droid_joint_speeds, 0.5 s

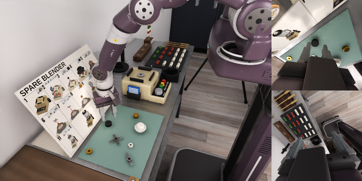R joints 63 11 12 119 0 39 41, 209 -474 370, 0 -1 -100, -97 25 0, 94. L joints 8 57 50 46 1 28 -54, 489 246 55, -1 -1 -100, -72 -70 1, 39. Torso joints 829. Base. Camera 156 784 632, 29 -76 -58, -93 -35 -1

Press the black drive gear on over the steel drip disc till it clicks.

[0.00, 0.00, 0.00, 0.00, 0.00, 0.00, 0.00, 0.00, 0.03, 0.03, -0.02, -0.02, 0.02, 0.02, -0.03, 0.58, 0.000, 0.000, 0.000, 0.000]
